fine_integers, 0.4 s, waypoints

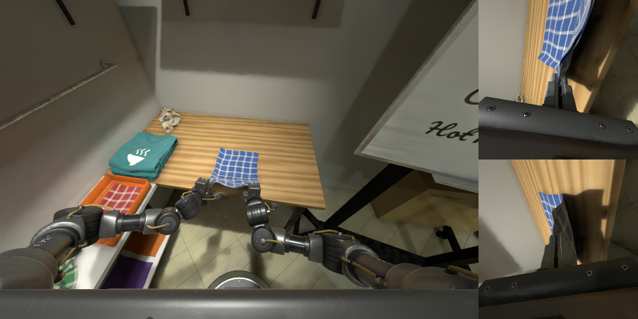R 538 -57 99, 88 3 -48, -48 6 -87, 3. L 559 135 100, 84 -25 -48, -48 7 -87, 3. Base. Head 0 49. Camera 128 0 757, 66 0 -75, 0 -100 0
53800,-5699,9949,-15196,15902,-8654,268,55920,13471,9988,-14386,17925,-11135,265,0,0,0,3,8517

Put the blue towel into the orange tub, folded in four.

57311,-8357,24754,-14471,14120,-9486,17,57983,10889,24771,-13494,16134,-11820,47,-18,0,3,-2,8520
